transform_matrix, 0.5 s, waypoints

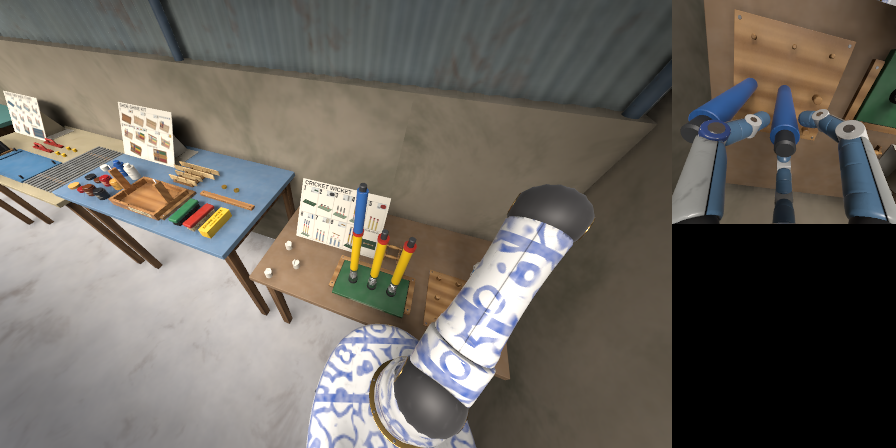R 392 -336 170, 0 0 -100, 61 79 0, 38, tips 0 -27 147, 24 14 147, -24 14 147. Base. Camera 19 153 917, 66 2 -75, 2 -100 0
matrix: -0.791 0.612 -0.003 0.392 0.612 0.791 0.001 -0.336 0.003 -0.002 -1.000 0.170; gripper: 0.038; thumb: 0.000 -0.027 0.147; index: 0.024 0.014 0.147; middle: -0.024 0.014 0.147
base: 0.000 0.000 0.000

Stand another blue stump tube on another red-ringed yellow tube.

matrix: -0.791 0.612 -0.002 0.392 0.612 0.791 -0.001 -0.336 0.001 -0.002 -1.000 0.170; gripper: 0.014; thumb: 0.000 -0.018 0.145; index: 0.014 0.008 0.144; middle: -0.013 0.007 0.144
